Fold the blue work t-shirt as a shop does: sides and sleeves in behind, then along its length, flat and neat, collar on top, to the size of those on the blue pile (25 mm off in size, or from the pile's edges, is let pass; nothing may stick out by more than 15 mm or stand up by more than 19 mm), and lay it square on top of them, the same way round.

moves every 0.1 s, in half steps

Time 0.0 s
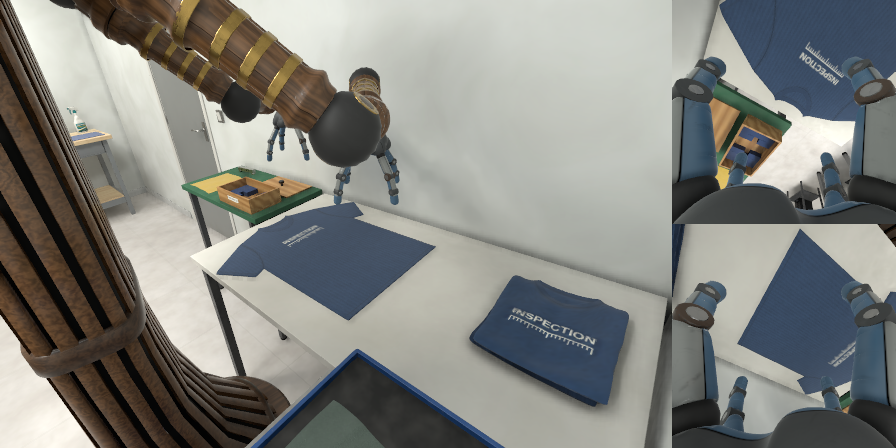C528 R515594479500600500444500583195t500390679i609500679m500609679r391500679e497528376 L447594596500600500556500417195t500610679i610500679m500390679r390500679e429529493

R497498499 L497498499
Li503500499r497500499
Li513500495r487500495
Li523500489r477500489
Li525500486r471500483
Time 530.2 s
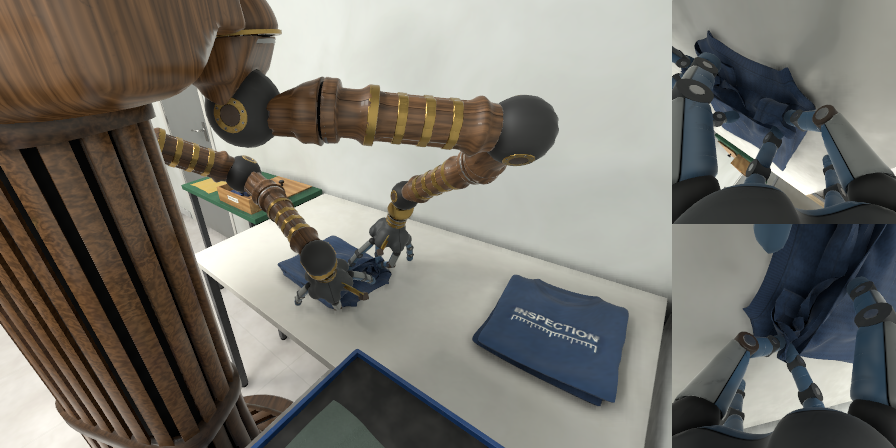C528 R523663483475594524471469591000t500489677i616500677m501506679r385500677e567536386 L484663449507581558520556420000t500514677i616500677m499494679r384500677e421579490

R499500498 L497500499
hold
L497500499
hold
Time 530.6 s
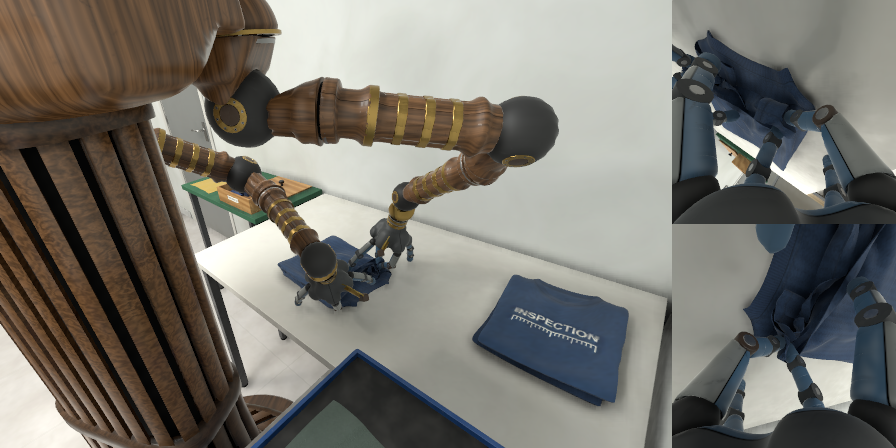C528 R523663483475594524471469591000t500489677i616500677m501506679r385500677e567537385 L484663449507581559520556420000t500514677i616500677m499494679r384500677e421579489

hold
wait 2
Rt500517489i504500498m499472478r496500498 L497498497t500483490i504500498m501528478r496500498
R498498496t500505495i516500491m499490490r484500491 L498498494t500494496i516500491m501510490r484500491
R500498496t500492500i517500491m499512499r475500485 L500500494t500505500i521500488m501488499r475500485
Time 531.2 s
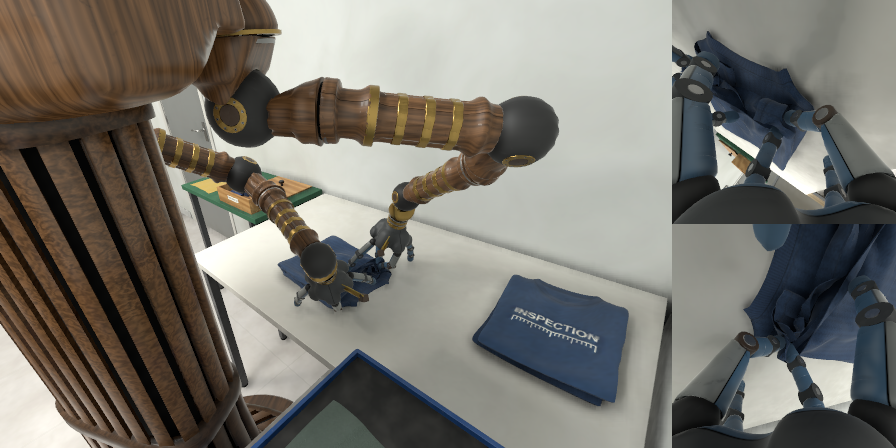C528 R523663483475594524471469591000t500489677i620500675m501507679r381500675e567536385 L484663449507581559520556420001t500514677i620500675m499493679r380500675e421579489

R500498494t500488502i525500483m499516500 L500500496t500509502i525500483m501484500r479500486
R500498494t500486503m499518501r485500489 L500500494t500511503i516500489m500483500r484500489e508494494
R500500496t500493502i513500490m500512502r491500492 Lt500506502i511500491m500489501r491500492
R500500496m500504501 L498498496i505500496m500496501r494500495
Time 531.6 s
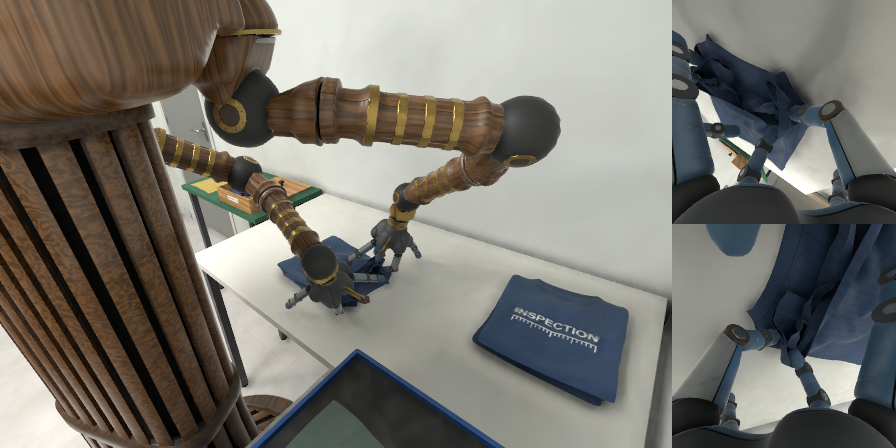C528 R523663482475594524471469591027t500476679i644500659m500523678r358500661e567536384 L484664448507581559520557420026t500523679i644500660m500477678r357500660e422579488

R500498496t500501500r496500497 L500498494
R502492495499500498500t500503499i499500501m500497499r499500500 L501496491496500500500t500497499m500502499r499500500
R506488493497500497500t500507497i496500503m500492496r504500504 L504492488494500500500t500493497i497500503m500507496r505500504
R510486492494502496500i492500507r507500506 L505486487491500499500t500492497i492500507m500509496r507500506
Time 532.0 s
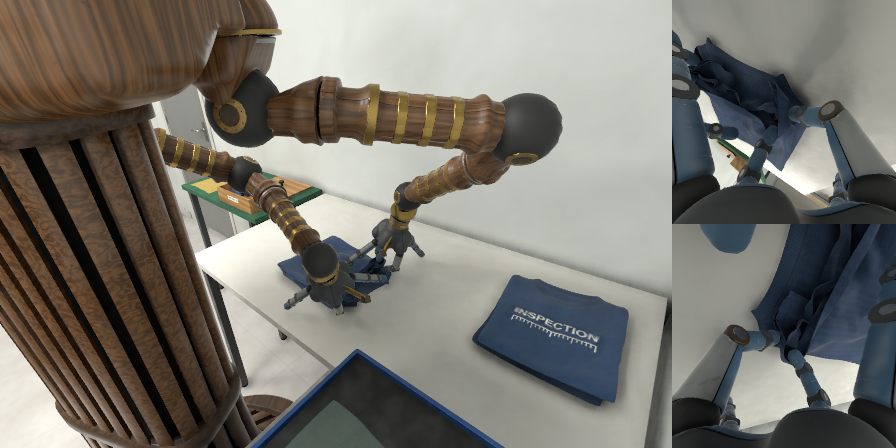C528 R525662481476594523471470591022t500479678i645500659m500521678r355500658e567535384 L485663446506582557520555419023t500521678i646500658m500478677r355500658e422579488

R511484491494502496500t500503499i492500506m500496498r508500507 L505484485488498498500t500495498i491500508m500506497r508500506
R510480492494502496500t500495502i504500497m500505503r497500497 L505484485485498500500t500499499i491500507m500502499r508500506
R510476494493502494500 L503482486484500498500t500501501i493500506m500499501r508500506
R509474496491502495500 L502478488483500496500t500502501i496500503m500497502r508500505
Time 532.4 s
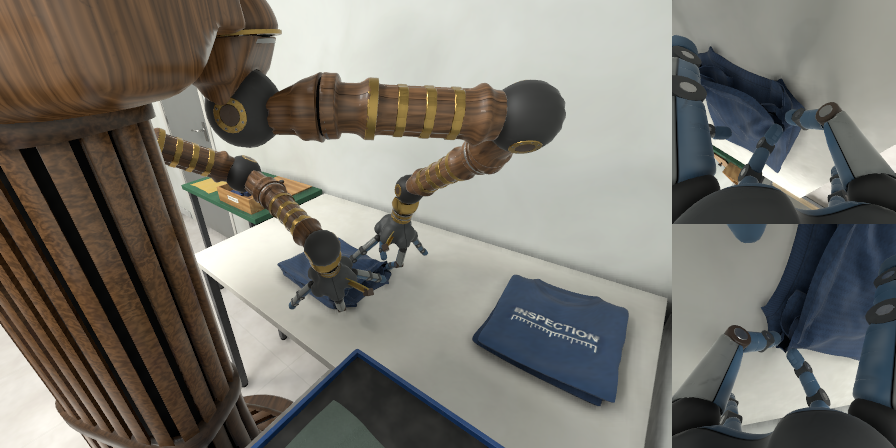C528 R528659479480596519472476593022t500479678i644500659m500521678r358500661e568530385 L487660443507588548520546413013t500516676i636500666m500484675r365500666e420579491

R508474499491502495500r495500496 L500476489481498497500t500506503i509500492m500493504r490500492e486494523
R509472501491502493500 L498474490480498498500i507500494
R510470502490502496500i502500498 L497472493481500497500i509500493r487500490
R510470502490502496500e502468532 L497474493481500497500
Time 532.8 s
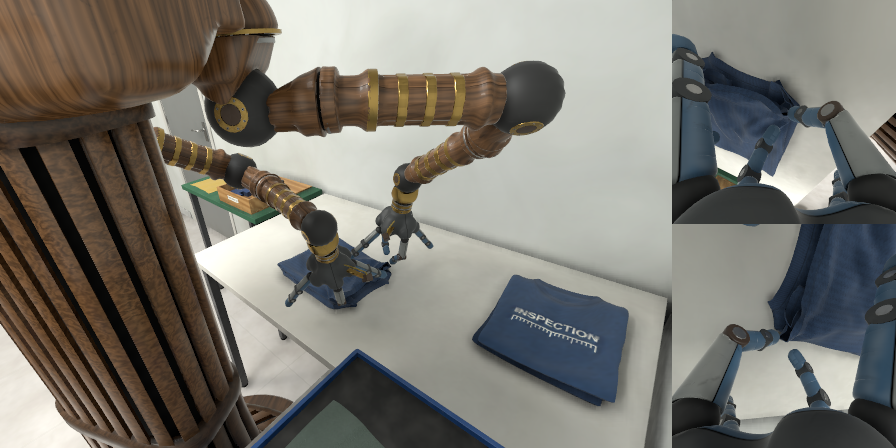C528 R530654479483598513472482594026t500477679i644500659m500522679r355500658e569524389 L487655440508593536522534408024t500522679i637500665m500478678r357500660e416579496

R508472503491502495500 L497474493482498499500
R506472504491502495500 L495474493484498498500i505500496
R504474505492502497500 L496474495486500497500i505500496e482496520
R502478506494502496500 L497478497486500497500
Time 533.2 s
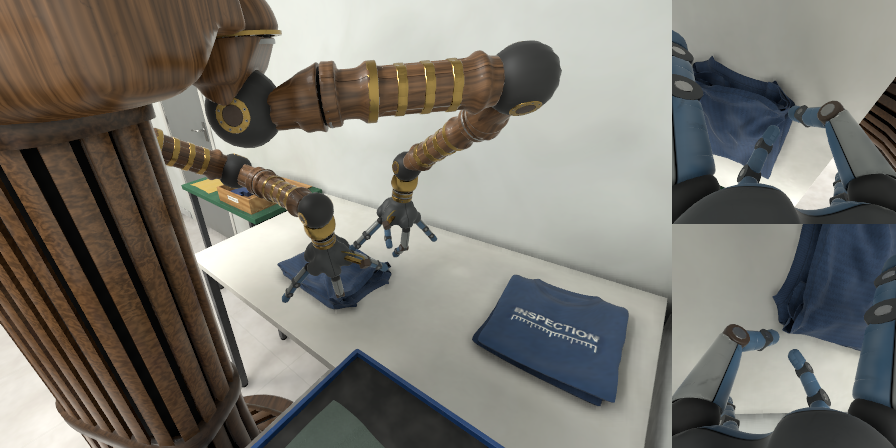C528 R533647480487599506474490596026t500477679i644500659m500522679r354500657e569517394 L487649438510597523523520405025t500522679i644500660m500477679r354500657e411579501

R503484503494502496500 L497482499490500498500
L497492497495500498500
R497496499 L497496499i502500498
hold
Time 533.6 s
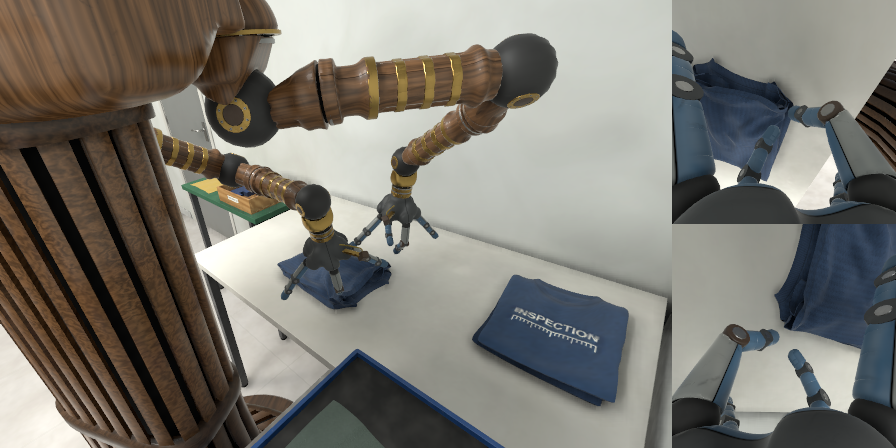C528 R533645480488599504475493597026t500477679i644500659m500522679r354500657e569515397 L486647438511598518523515404025t500522679i644500659m500477679r354500657e409580503

hold
R496502500502496499500t500497500m500503500 L495500498499502503500t500503500m500497500
R491506499502492499500t500492500m500509500 L490500496499504503500t500509500i503500497m500492500
R488508496502490499500t500487500m500514500 L487500495500506500500t500512500m500488500
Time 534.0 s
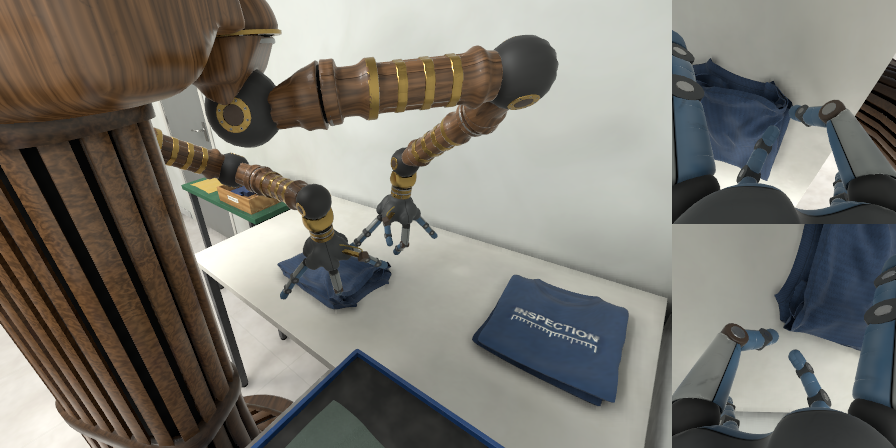C528 R533646480488599504473493596028t500476679i644500659m500524679r354500657e569516397 L486647438510598517522515404028t500524679i644500660m500476679r354500657e409580503

R486510497502490499500t500486500m500515500 L484502494502508499500
R486512497501488497500t500490500 L484502494503510501500
R485516495501488497500 L484502492501512502500
R485518495502488499500 L482502492500512500500
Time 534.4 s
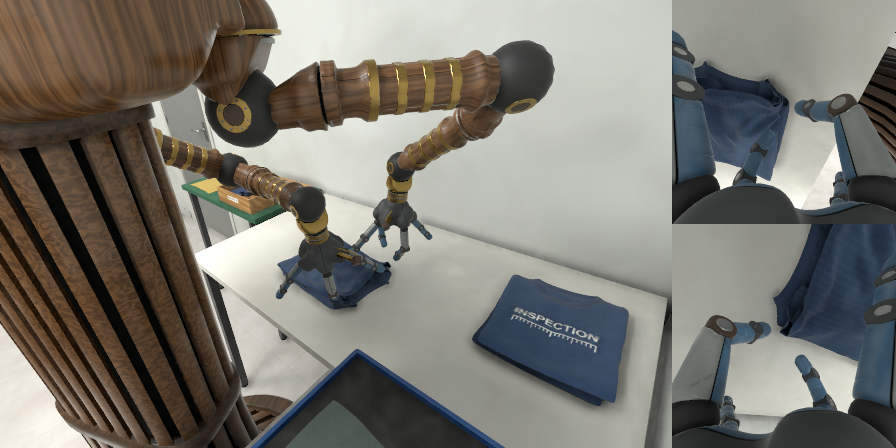C528 R531649480489599504464492593058t500461679i644500659m500538679r354500657e569518398 L483648437511598518515516402049t500535679i644500660m500466679r354500657e408580504

R485520495502486499500 L482502492502510499500
R486520493503486497500e500512511 L482500492502510499500e499492507
R486524493503486497500e499512513 L482500492500510500500
R486526493504486498500 L484502494500510500500
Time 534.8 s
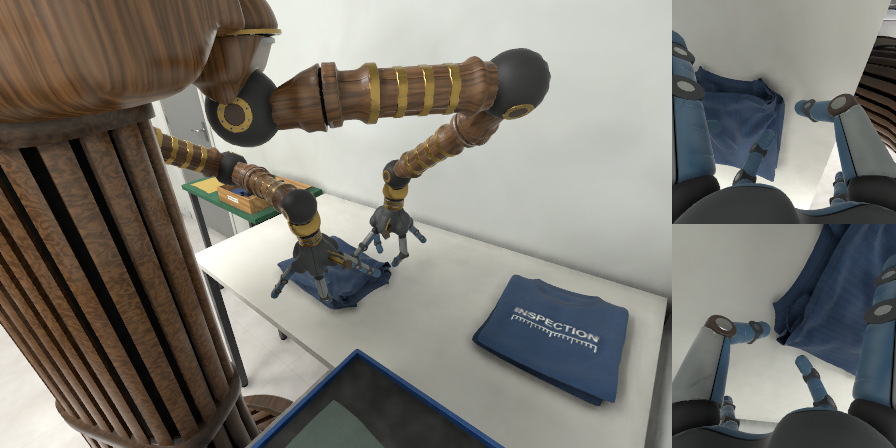C528 R528654479490599505454491588060t500460679i644500659m500540679r354500657e569521400 L479648435513598517506516402050t500535679i644500660m500465679r354500657e407579506

R485528491504486498500 L484502494501510502500
R487528490504486498500 L487500495503508501500
R488528492502488499500 L491500495502506499500
R491526493502492499500e498528501 L494500496
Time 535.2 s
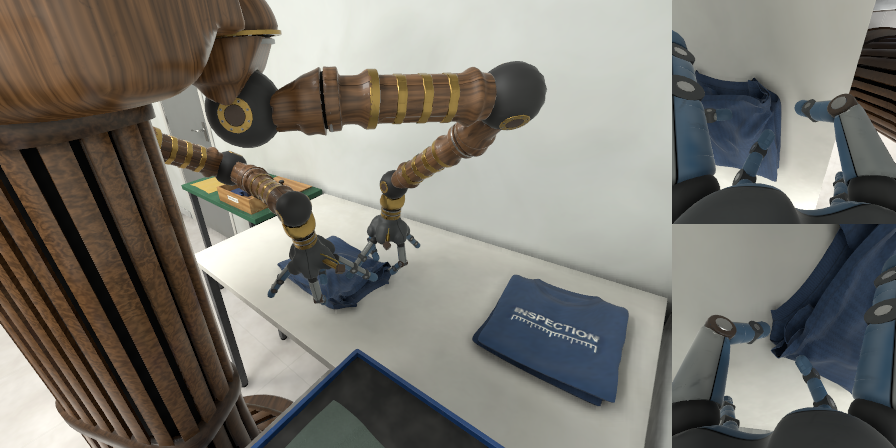C528 R525661477490599506445489583060t500460679i644500659m500540679r354500657e569526401 L477649434514598517500518402050t500535679i644500660m500465679r354500657e406579506

R494524496e497540488
R497522497502498499500e497544482
R497520499e496538486
R497516499e497526497
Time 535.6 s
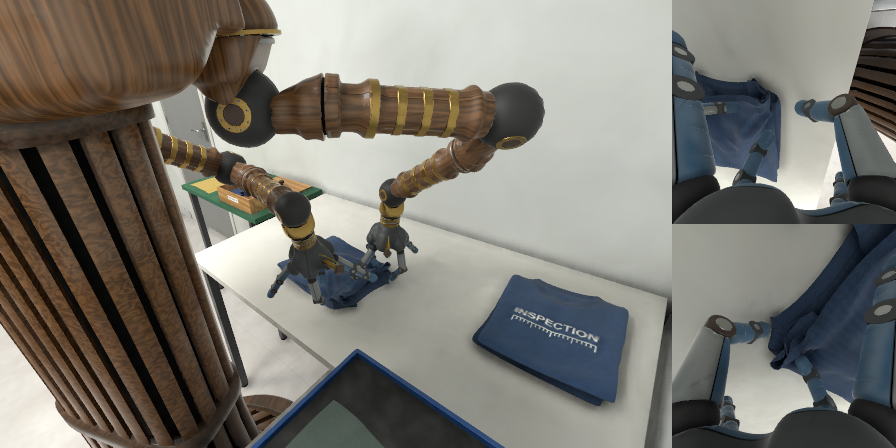C528 R525667477490599507442489581060t500460679i644500659m500540679r354500657e568534398 L477649434514598517500517402050t500535679i644500660m500465679r354500657e406579506

R497512499e498516501
R497510497
R497508499m500501500
R499504498
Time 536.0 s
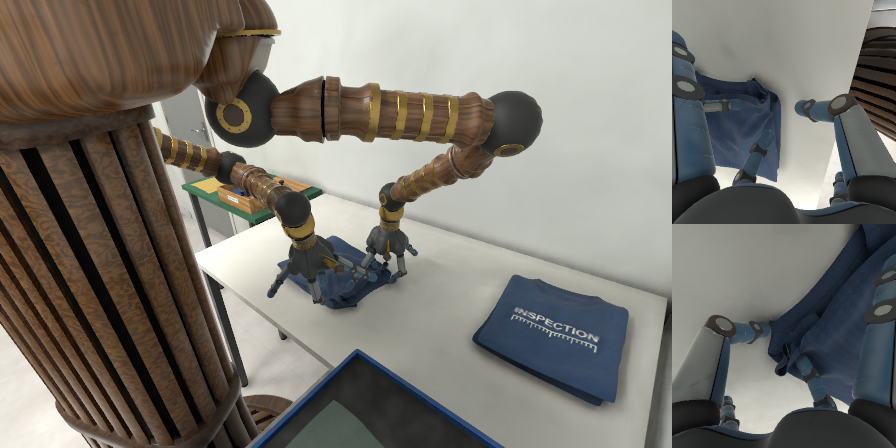C528 R525669477490599507443489581060t500460679i644500659m500540678r354500657e568536398 L477649434514598517500517402050t500535679i644500660m500465679r354500657e406579506

hold
Rm499501501
hold
Rt500501501i502500498m499499501
Rt500504500m500495500
R497500499503500501500
Rt500505500m500494500
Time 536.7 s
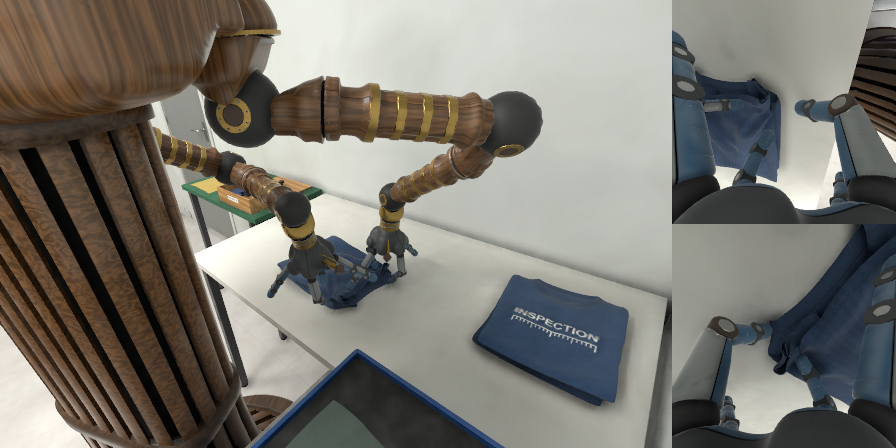C528 R524669477490599508443488581055t500464678i643500660m501538679r354500657e568536397 L477649434514598517500517402050t500535679i644500660m500465679r354500657e406579506

Rt500504500m499495500
Rt500504501m499495500
Rt500504500m499494499
Rt500504500m500494499
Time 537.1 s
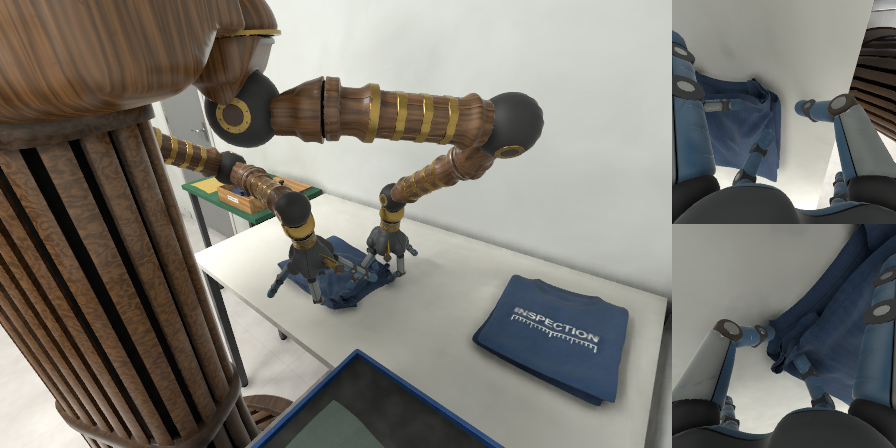C528 R524669477489599508443487581045t500469679i643500660m500534679r354500657e568536396 L477649434514598517500517402050t500535679i644500660m500465679r354500657e406579506

Rt500505500m500494500
Rt500505500m500495500
R499500498t500505500m500495500
Rt500505500m500494500
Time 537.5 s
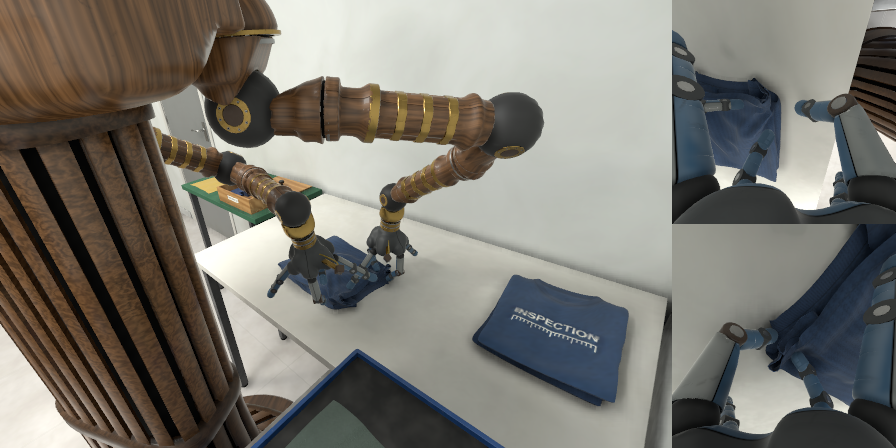C528 R524669477489599508443487581035t500475679i643500660m500529679r354500657e568536396 L477649434514598517500517402050t500535679i644500660m500465679r354500657e406579506

Rt500505500m500494500
Rt500505500m499494499
Rt500505500m499499499
Rt500505500
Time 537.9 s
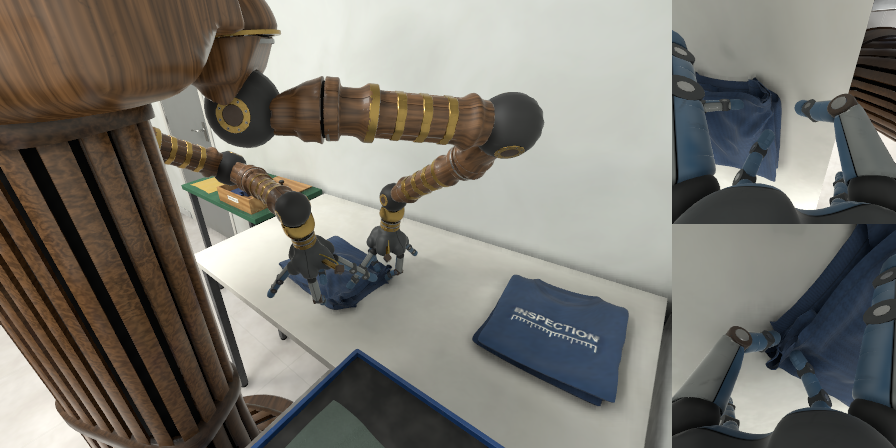C528 R524669477489599508443487581026t500480679i643500660m500526679r354500657e568536396 L477649434514598517500517402050t500535679i644500660m500465679r354500657e406579506

Rt500505500
Rt500506500
Rt500506500
Rt500506499
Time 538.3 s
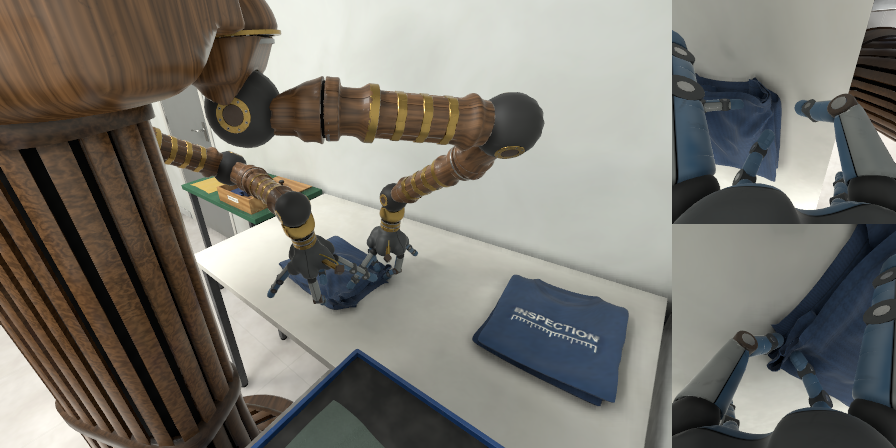C528 R525669477489599508443487581021t500486680i643500660m500527679r354500657e568536396 L477649434514598517500517402050t500535679i644500660m500465679r354500657e406579506

Rt500506499
Rt500506499
Rt500506500
Rt500506500
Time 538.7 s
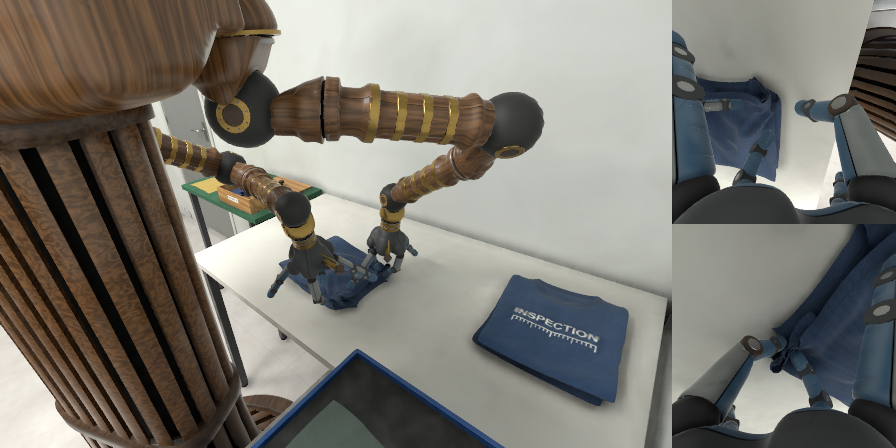C528 R525669477489599508443487581016t500492680i643500660m500527679r354500657e568536396 L477649434514598517500517402050t500535679i644500660m500465679r354500657e406579506

Rt500507500m500499500
Rt500510495i501500499m500487495r503500502
Rt500517488i498500502m499474487r506500505
Rt500522482i494500505m499466479r507500506
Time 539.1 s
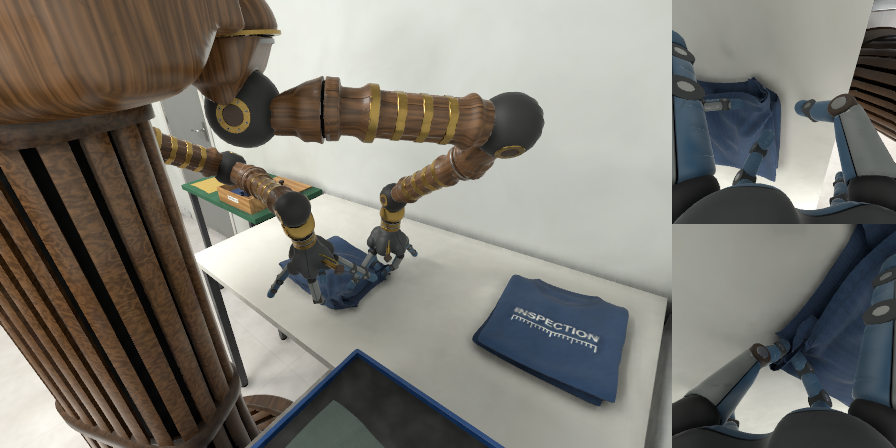C528 R525669477489599508443487581003t500500678i642500661m501522677r357500660e568536396 L477649434514598517500517402050t500535679i644500660m500465679r354500657e406579506

Rt500519485i492500506m499470482r508500506
Ri491500506r508500506
Ri494500505m499472483r508500506
Ri498500501r508500505
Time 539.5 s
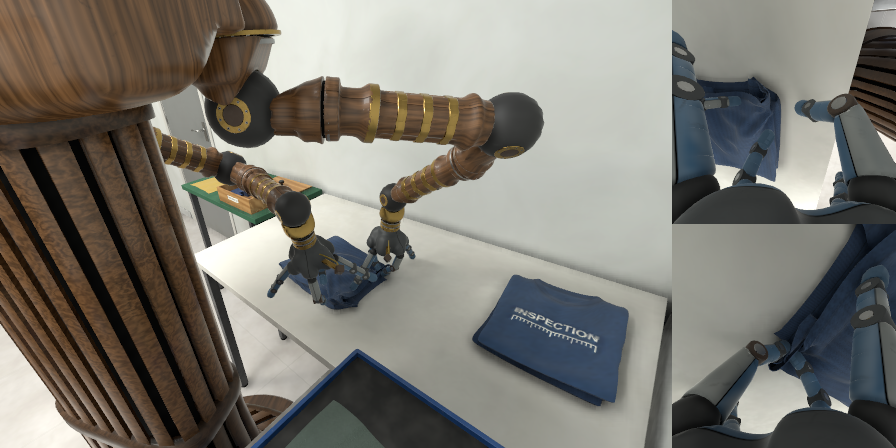C528 R524669477489599508443487581001t500500676i629500671m501521676r366500667e568536396 L477649434514598517500517402050t500535679i644500660m500465679r354500657e406579506

Ri501500499r508500505
Ri499500501r508500505
Ri495500503r508500505
Ri495500503r509500505
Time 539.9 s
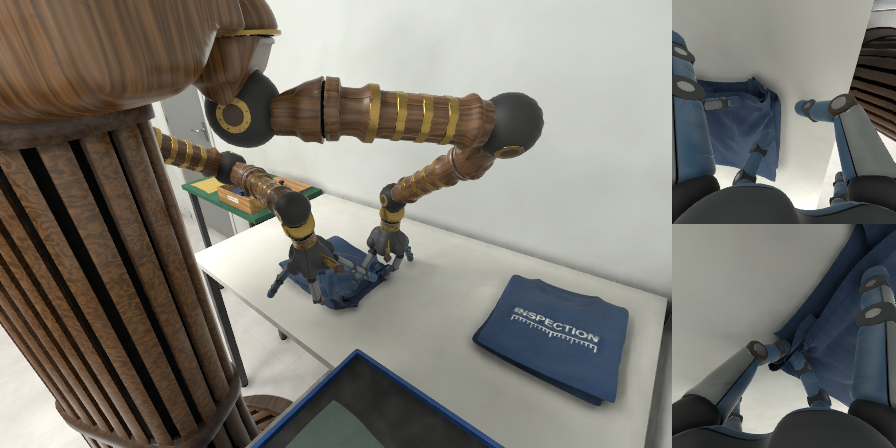C528 R525669477489599508443487581001t500500676i629500671m501521676r375500673e568536396 L477649434514598517500517402050t500535679i644500660m500465679r354500657e406579506

Ri498500501
R497496499498502501500i498500501r505500502
R497490499496502500500i498500501r504500502
R498486501495502498500
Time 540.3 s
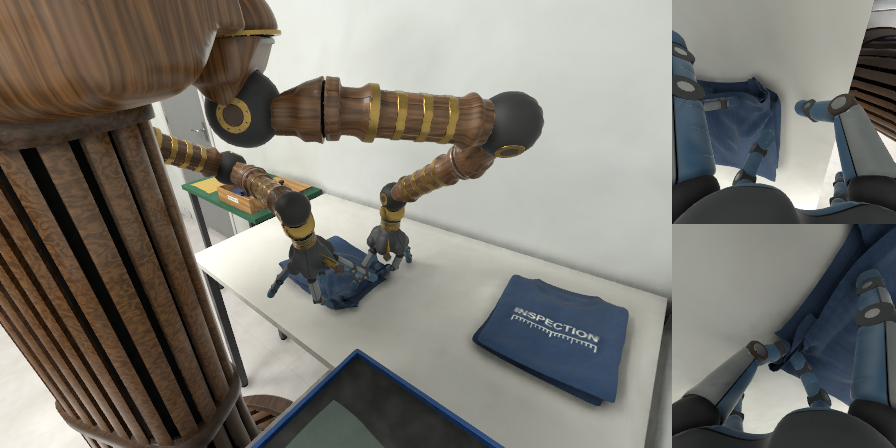C528 R524668477489599507443488582001t500500676i624500673m501520676r382500676e568536397 L477649434514598517500517402050t500535679i644500660m500465679r354500657e406579506

R496482502495502498500i497500501r502500501
R496482500496502500500
R496484500496502500500i497500501
R497486499496502500500i496500502
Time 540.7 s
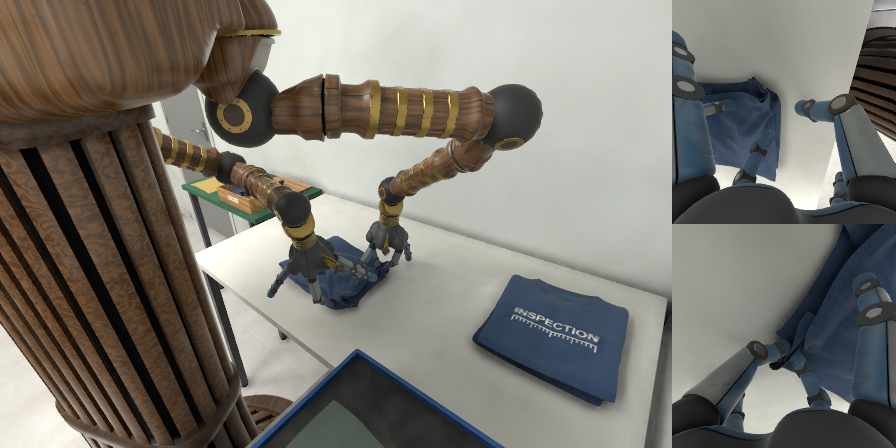C528 R524665477490599504445491583001t500500676i621500675m501520676r384500677e568533399 L477649434514598517500517402050t500535679i644500660m500465679r354500657e406579506

R497488499497502499500i495500502
hold
R497496499i497500501
hold
hold
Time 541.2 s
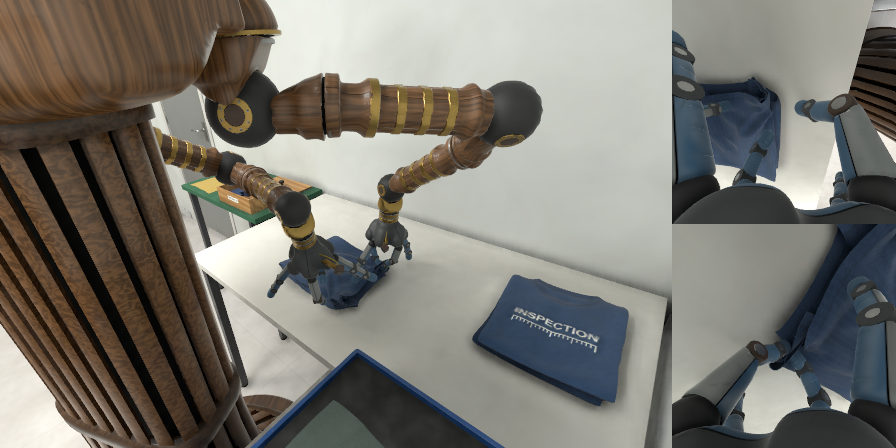C528 R524664477490599503445493584001t500500676i616500677m501520676r384500677e568532400 L477649434514598517500517402050t500535679i644500660m500465679r354500657e406579506

hold
hold
R498498501496504500500 Lt500495500i502500498m500505500
R498496501493510499500
R498496501490512498500 Lt500495500m500505500
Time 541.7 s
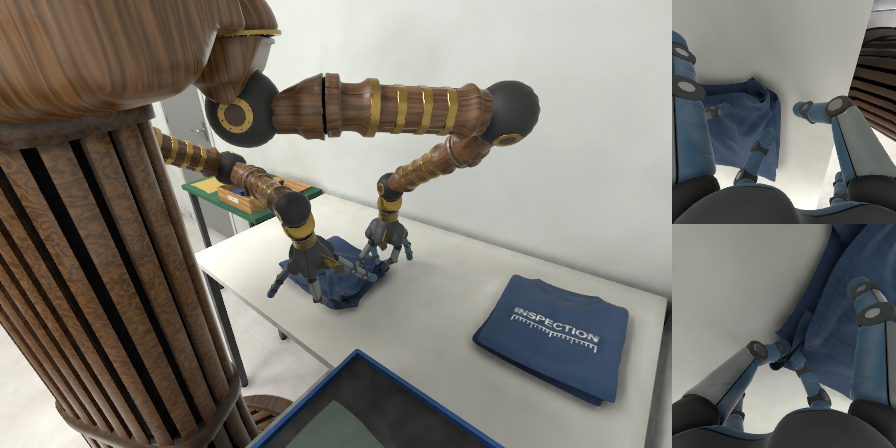C528 R524664477491600499450496586001t500500676i616500677m501520676r384500677e568532402 L477649434514598517500517402042t500531679i643500661m500469679r354500657e406579506

R499496498488514498500 Lt500498499m500504499
R498496501487518499500 Lt500492497i501500499m500511495r504500504
R498496501485520500500 Lt500498499i503500497m500503499r500500501
R498496501483520501500 L503500501498498501500t500495498i501500499m500507497r504500504
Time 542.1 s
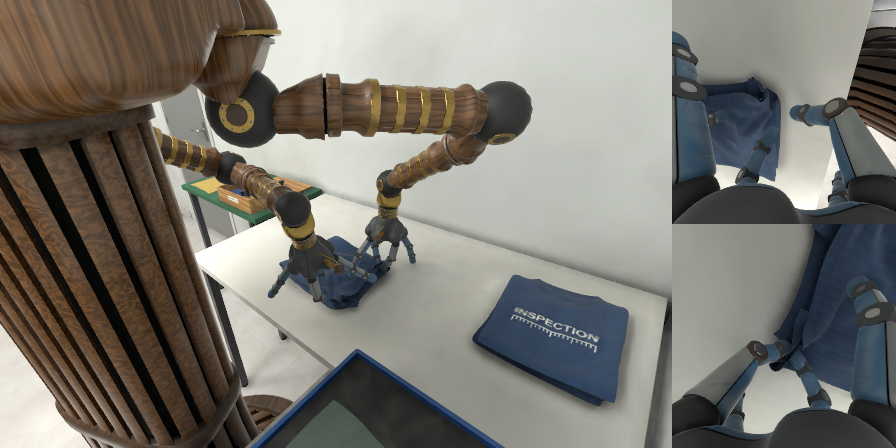C528 R524663477490599490462505592001t500500676i616500677m502520676r384500677e568533407 L477649434514598517500517402030t500525677i642500662m500476676r355500659e406579506

R501496502483520501500 L508502508499494503500t500503502i504500496m500496503r499500499
R499496503483520501500 L511506511499492503500t500499500i504500497m500501500
R500496500483520501500e495504530 L514508512499492503500t500503502i505500496m500495503r497500497
R500496500486518502500 L516508513500490504500m500497501r497500497
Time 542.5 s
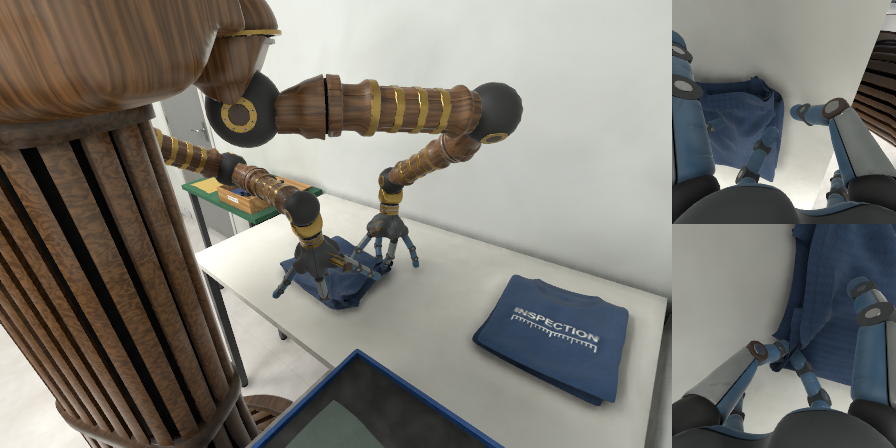C528 R525663477487597479476517596001t500500676i616500677m502520676r384500677e567534413 L480650437510598517505516402033t500526678i645500659m500474678r357500660e407580505

R498494501488516503500 L517508515500488504500r496500496e510496494
R497496499490514502500 L517512515500488504500i502500498
R497496499492510501500 L515514515498490505500
L512516514497490503500
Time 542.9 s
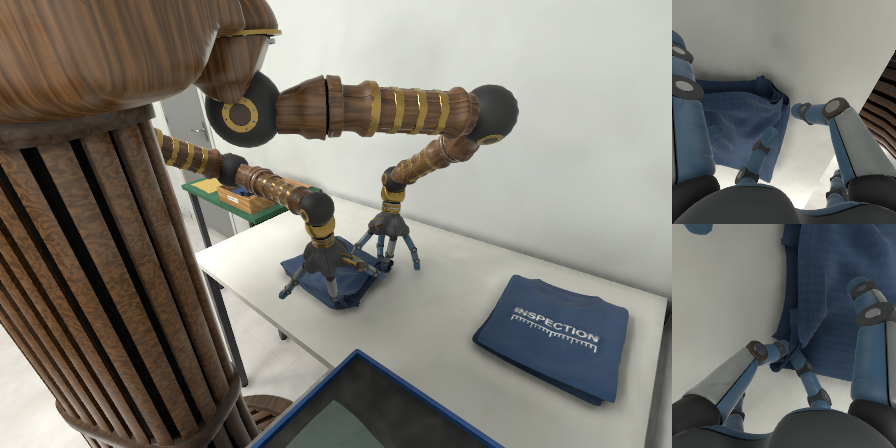C528 R525662477483595474485523596001t500500676i616500677m502520676r384500677e566535415 L484654440504599516513516402036t500528679i644500659m500472679r357500660e408580504

R497498499498502501500 L512516514497488503500
L510518513498490505500
L509520511498492505500
L508518508499492503500
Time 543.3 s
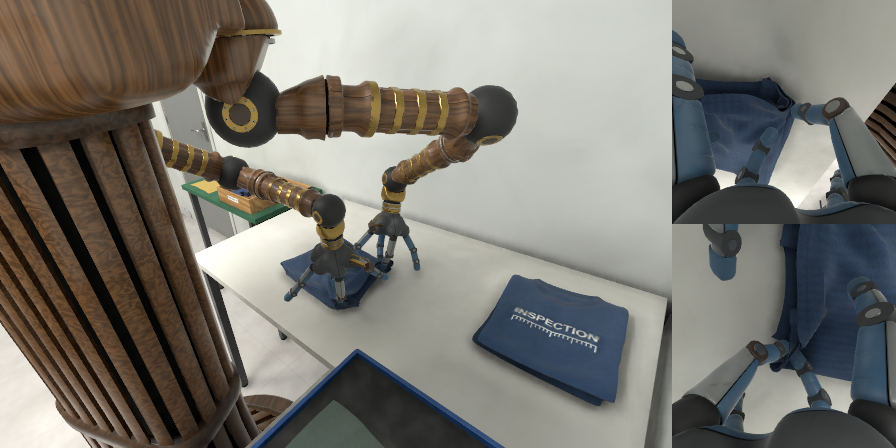C528 R525662477482595474485524596001t500500676i616500677m502520676r384500677e566535415 L487658443499599515520515403036t500528679i644500659m500472679r357500660e409581502

L506516508499492503500e506500493
L503516507499494503500
L502512506499496503500
L500506500498498501500
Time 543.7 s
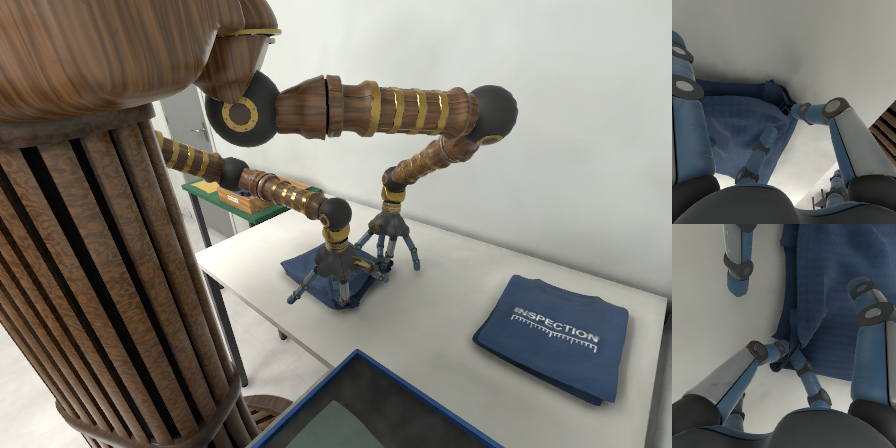C528 R525662477482595474485524596001t500500676i616500677m502520676r384500677e566535415 L488661445496599514524514404036t500528679i644500659m500472679r357500660e410582500

hold
hold
hold
L501502497500498500500t500503500m500497500
L504504494500496500500
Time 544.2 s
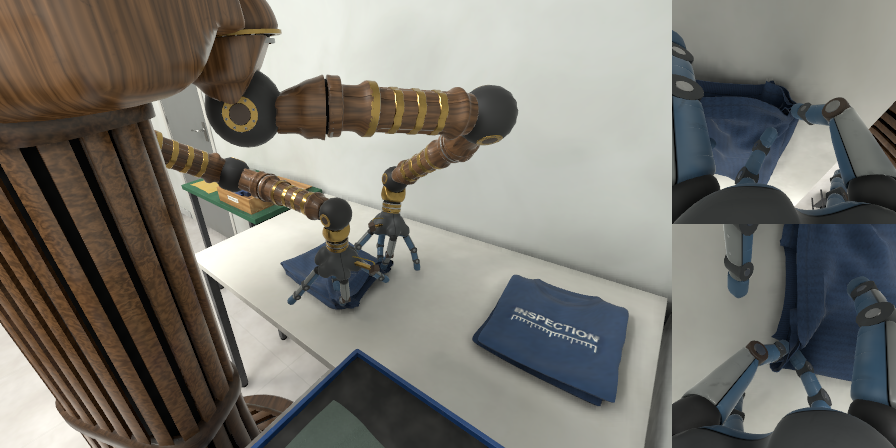C528 R525662477482595474485524596001t500500676i616500677m502520676r384500677e566535415 L488662445496599513525514404037t500528679i644500659m500472679r357500660e410582500

L505506491500496500500
L505508491499496498500
L504512494
L500512496
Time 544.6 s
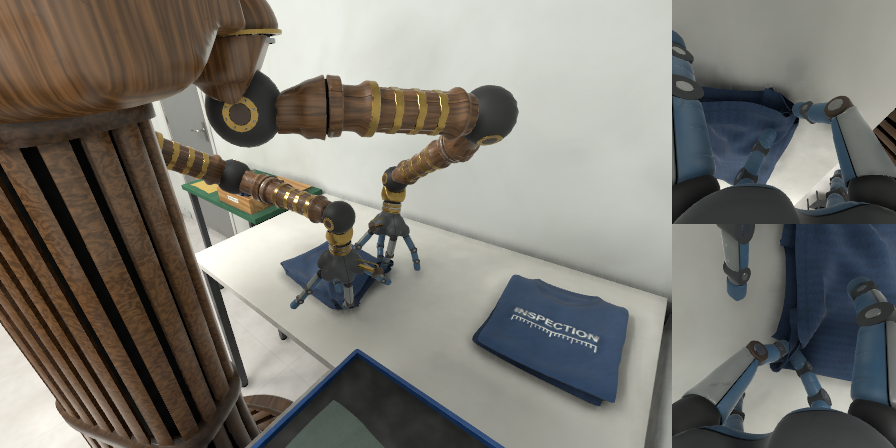C528 R525662477482595474485524596001t500500676i616500677m502520676r384500677e566535415 L490664443496599513527513405042t500531679i644500659m500469679r357500660e410584498

L499514498
L497516499
L497516499
L497514499e503500497
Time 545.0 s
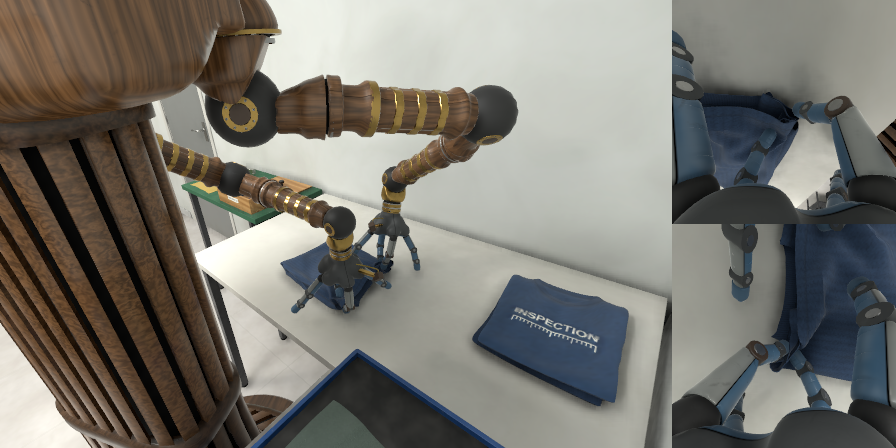C528 R525662477482595474485524596001t500500676i616500677m502520676r384500677e566535415 L490668443496599513527513405042t500531679i644500659m500469679r357500660e410585497

L497512499e506498498
L497510499
hold
hold
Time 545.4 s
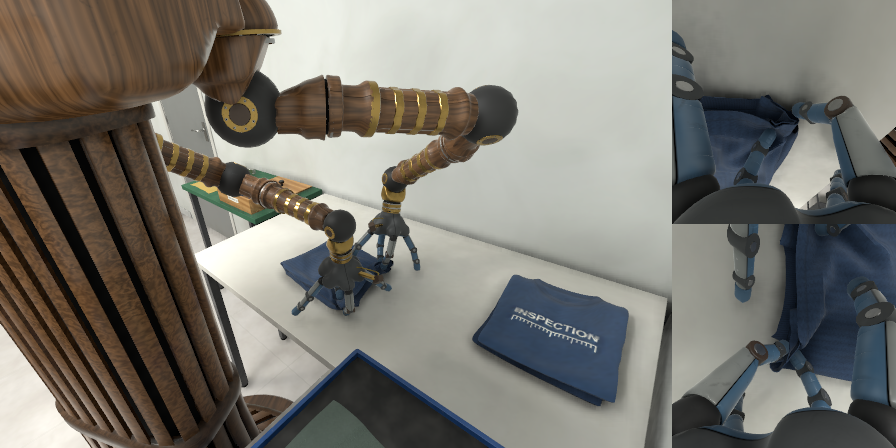C528 R525662477482595474485524596001t500500676i616500677m502520676r384500677e566535415 L490669443496599513527513405041t500530678i644500659m500469678r357500660e410585497

hold
Lt500499501i502500498m500501501r497500497
Lt500496500m500504500
hold
Lt500495500m500505500
Lt500496500m500505500
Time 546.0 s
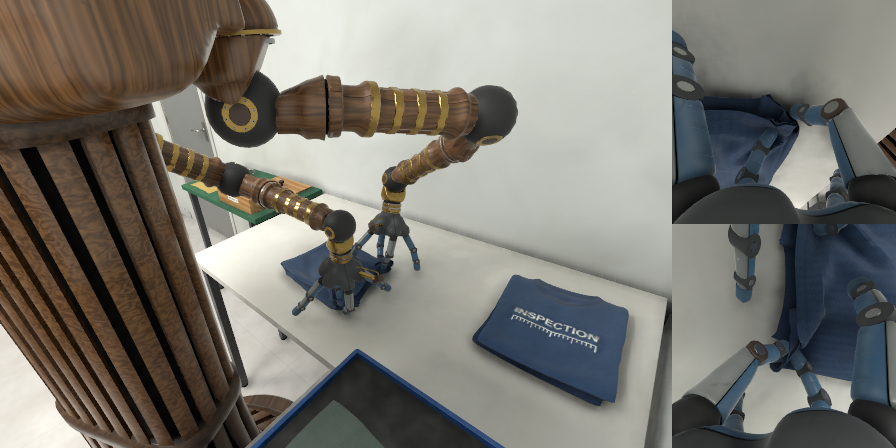C528 R525662477482595474485524596001t500500676i616500677m502520676r384500677e566535415 L490669443496599513527513405033t500525679i643500660m500472679r358500661e410585497

Lt500496500
Lt500495500m500499500
Lm500499500
Lt500495500
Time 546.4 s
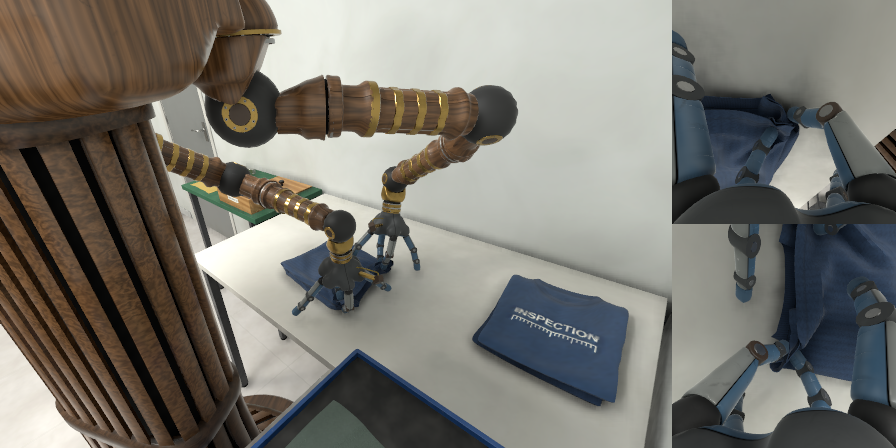C528 R525662477482595474485524596001t500500676i616500677m502520676r384500677e566535415 L490669443496599513527514405028t500520679i643500660m500473679r358500661e410585496

Lt500495500
Lt500495500
Lt500495500
Lt500494499
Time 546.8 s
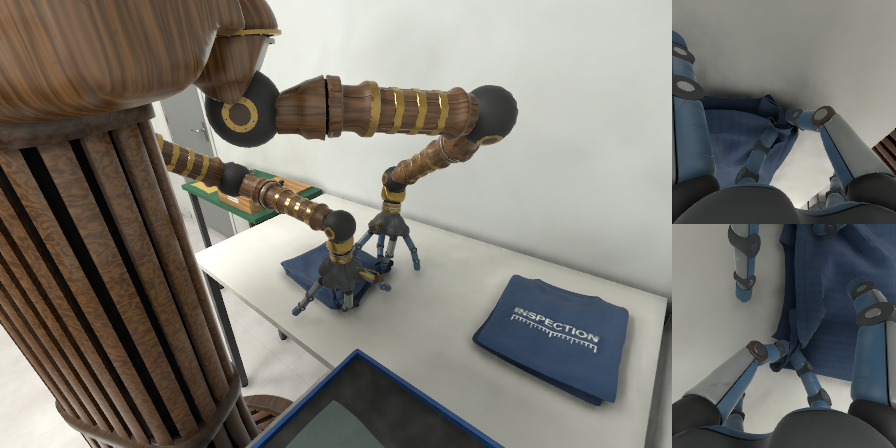C528 R525662477482595474485524596001t500500676i616500677m502520676r384500677e566535415 L490669443496599513527514405023t500515679i643500660m500473679r358500661e410585496

Lt500494499
Lt500495500
Lt500496500
Lt500495500
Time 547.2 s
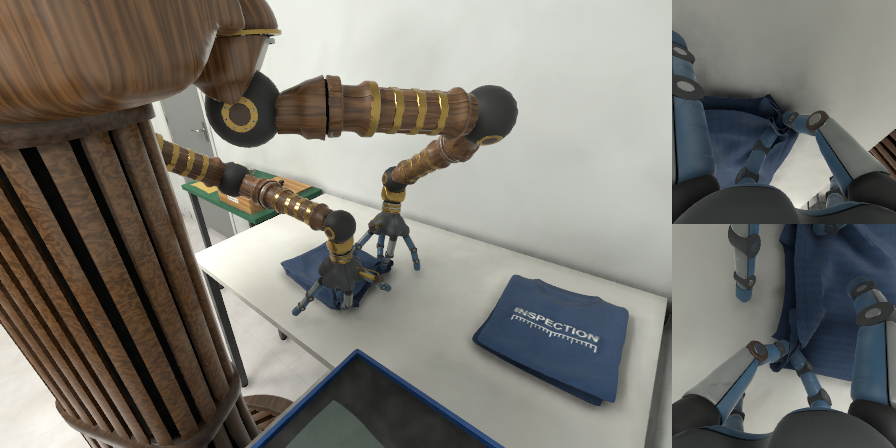C528 R525662477482595474485524596001t500500676i616500677m502520676r384500677e566535415 L490669443496599513527514405017t500509679i643500660m500473679r358500661e410585496

Lt500494499
Lt500494500
Lt500493500m500504499
Lt500489492i499500500m500517492r499500499
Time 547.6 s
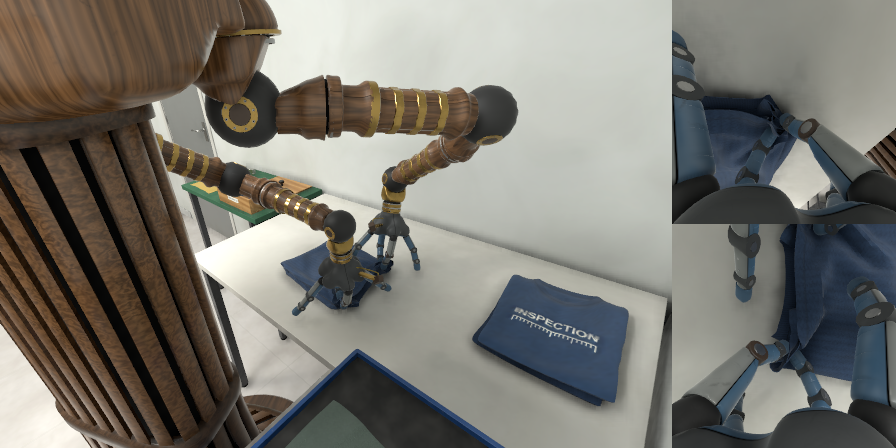C528 R525662477482595474485524596001t500500676i616500677m502520676r384500677e566535415 L490669443496599513527514405012t500504680i643500660m500473679r358500661e410585496

Lt500481485i496500503m500529484r503500502
Lt500479483i493500506m500532481r506500505
Lt500481486i494500505m500528483r507500505
Li495500504r505500504
Li495500503r505500503
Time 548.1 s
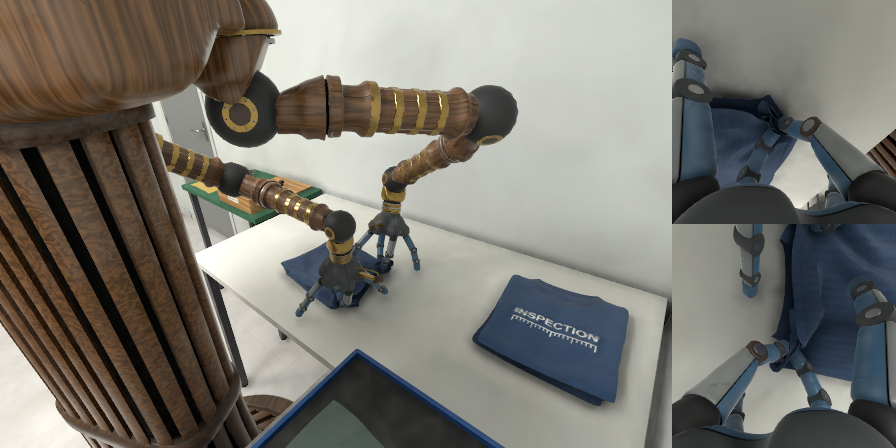C528 R525662477482595474485524596001t500500676i616500677m502520676r384500677e566535415 L490670443496599513527513405001t500500676i634500668m500479676r367500668e410585497

Lr506500504
Li498500501
Li495500503r505500503
Li493500504
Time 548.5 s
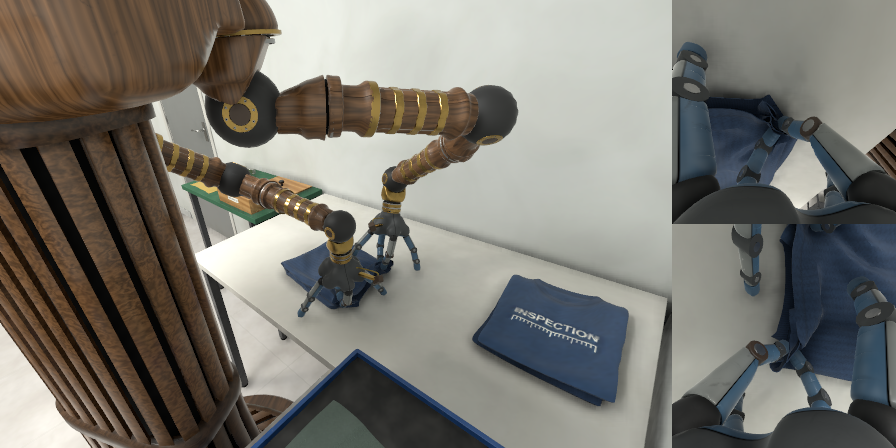C528 R525662477482595474485524596001t500500676i616500677m502520676r384500677e566535415 L490670443496599513527513405001t500500676i628500671m500479676r374500672e410585497

hold
Li495500502r503500501
Li496500502r503500501
Li496500502r503500502
Li495500502r505500502
hold
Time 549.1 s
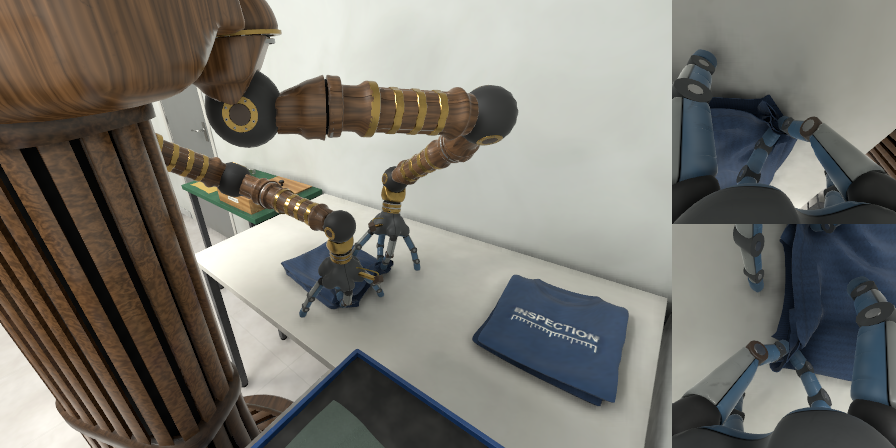C528 R525662477482595474485524596001t500500676i616500677m502520676r384500677e566535415 L490670443496599513527513405001t500500676i620500675m500479676r378500674e410585497

Lr502500501
Li498500501r503500501
hold
Lr503500501
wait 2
R499492498504500498500 L497492497501500497500
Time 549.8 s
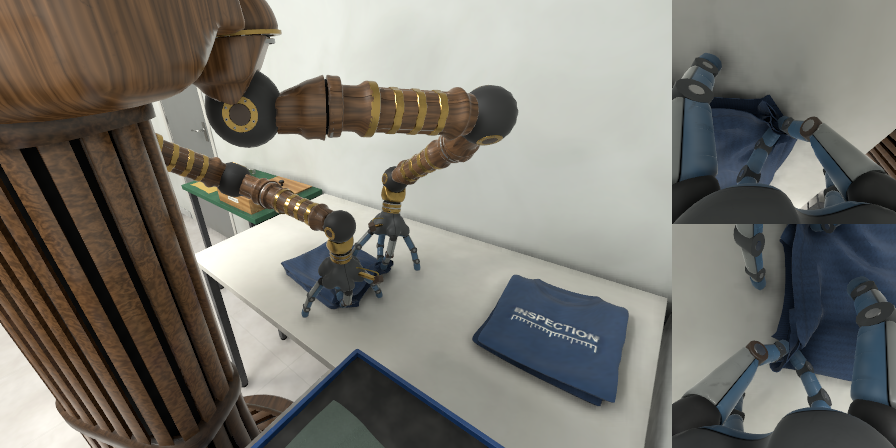C528 R525662477482595474485524596001t500500676i616500677m502520676r384500677e566535415 L490670443496599513527513405001t500500676i615500677m500479676r384500677e410585497

R497486499508500499500 L497484497501502493500
R497482499511500500500 L497476499502504490500
R495480498511500500500 L496472500502506490500
R494476500511498500500 L494470500502506490500
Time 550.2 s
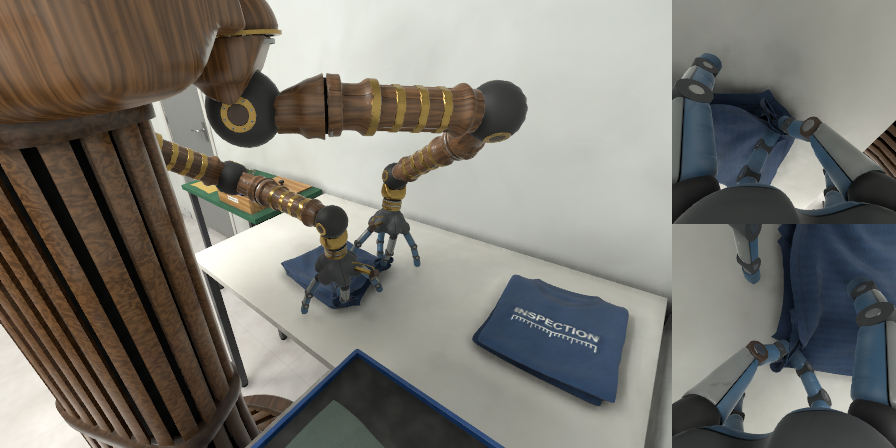C528 R524658478483597481485516598001t500500676i616500677m502520676r384500677e567533410 L490664443504599514525513404001t500500676i615500677m500480676r384500677e408585499

R494474502511498500500 L494468502504506490500e496486517
R494474502511500500500 L494464502505504491500e499482518
R493474503511500500500e503482481 L494462500503504492500e497486514
R490474502511500500500 L493464503503504492500e494488516
